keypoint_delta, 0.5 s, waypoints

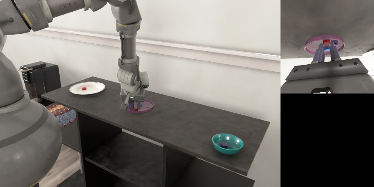R -23 474 997, 10 82 56, -99 0 17, 22. Camera 1137, 0 38 92, 100 1 0

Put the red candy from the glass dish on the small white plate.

R499484501491501502511501499
